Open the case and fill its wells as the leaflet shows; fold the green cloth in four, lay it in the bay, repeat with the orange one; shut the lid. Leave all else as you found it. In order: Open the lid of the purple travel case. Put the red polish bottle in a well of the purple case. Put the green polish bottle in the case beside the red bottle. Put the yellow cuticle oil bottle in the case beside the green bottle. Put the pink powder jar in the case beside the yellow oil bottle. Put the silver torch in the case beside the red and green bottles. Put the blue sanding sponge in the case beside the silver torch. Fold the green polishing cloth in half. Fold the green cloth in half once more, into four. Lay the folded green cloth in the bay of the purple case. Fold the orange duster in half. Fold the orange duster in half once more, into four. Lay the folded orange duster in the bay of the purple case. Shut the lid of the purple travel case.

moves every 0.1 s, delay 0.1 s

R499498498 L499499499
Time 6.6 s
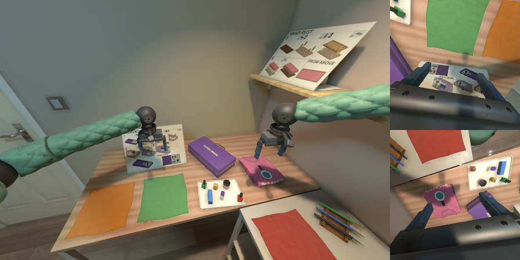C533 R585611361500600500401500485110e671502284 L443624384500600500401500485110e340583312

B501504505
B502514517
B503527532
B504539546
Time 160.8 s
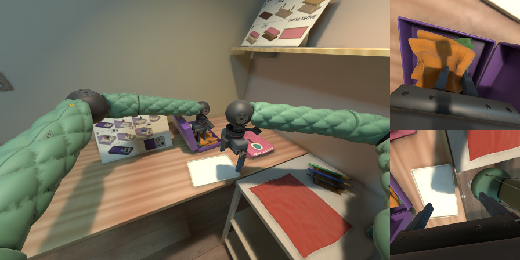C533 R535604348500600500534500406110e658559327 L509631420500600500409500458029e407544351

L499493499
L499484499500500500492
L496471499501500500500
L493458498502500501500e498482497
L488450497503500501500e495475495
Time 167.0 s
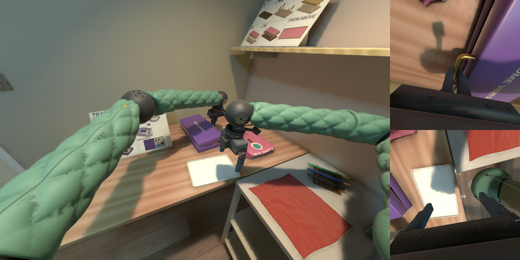C533 R535604348500600500534500406110e657559328 L531622454489597523409499458009e447546354

L499510499e513515500
L499511499e514512500
L499511498e511513500
L499511498e509516500
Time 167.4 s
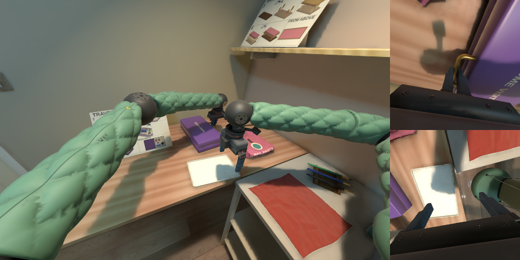C533 R535604348500600500534500406110e657559328 L532625455489597523409500458009e449547355

L498512498
hold
L498513498
hold
hold
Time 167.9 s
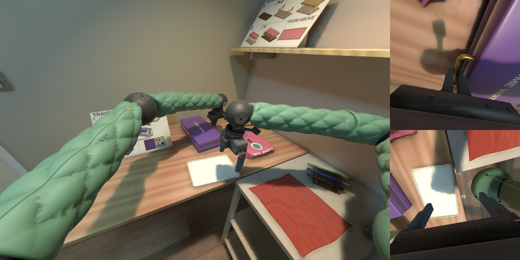C533 R535604349500600500534500406110e657559329 L532626456489596524409500458009e449548355

L499506499
L499500499500500500510
L499499500
hold
hold
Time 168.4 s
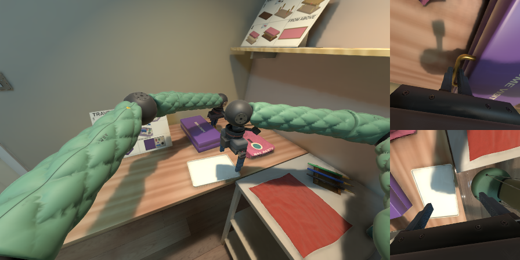C533 R535604348500600500534500406110e657559328 L532626455489596524410500457019e449548354

L498493496
L499486495
L501477493
L503464489e505487498
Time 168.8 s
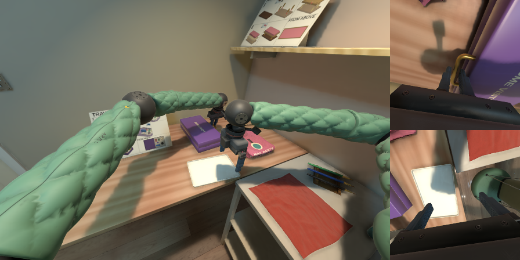C533 R535604348500600500534500406110e657559328 L532624455489596524409500458019e448546354

L503453484500500500540e501478497
L501449477500500500540e493473495
L497452471500500500540e488475496
L495454467500500499540e484476496
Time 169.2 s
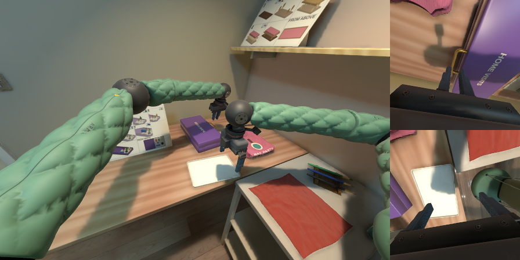C533 R535604348500600500534500406110e657559327 L533609450489596524409500458019e443534352

L494456467499500500540e485476494
L495465473499500500540
L497476481499500500526
L498487490
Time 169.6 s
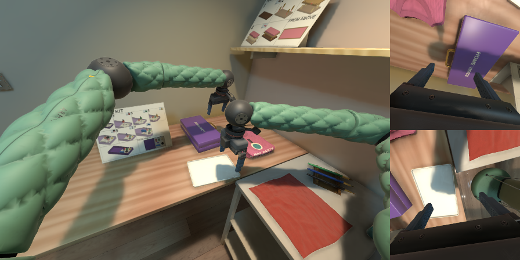C533 R535604348500600500534500406110e658559328 L532590437489596524409501458094e434521350

hold
L499499499
L499499498
hold
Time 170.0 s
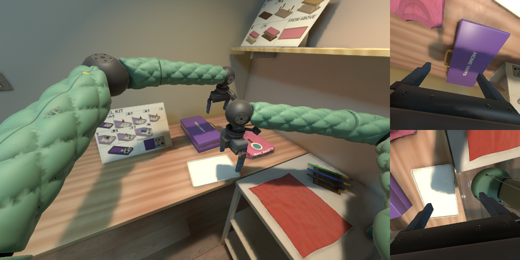C533 R535604348500600500534500406110e657559328 L531586434489597524409500458110e432519349

hold
hold
hold
hold
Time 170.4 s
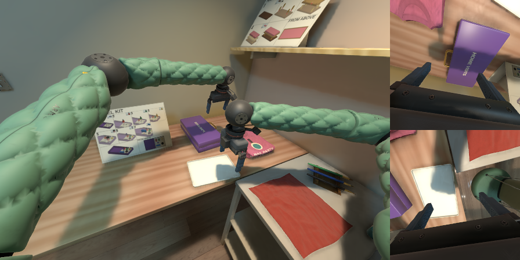C533 R535604348500600500534500406110e658559328 L531586434489597524409500458110e432519349

hold
hold
hold
hold
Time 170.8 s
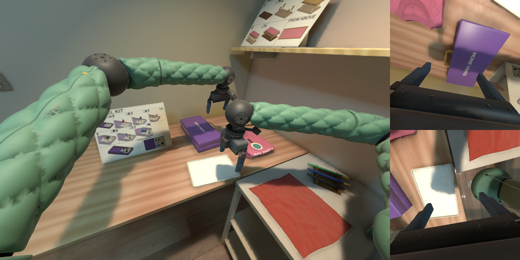C533 R535604348500600500534500406110e657559328 L531586434489597524409500458110e432519349

hold
hold
hold
hold
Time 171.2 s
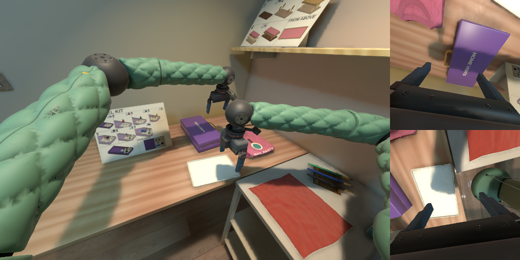C533 R535604348500600500534500406110e657559328 L531586434489597524409500458110e432519349

done
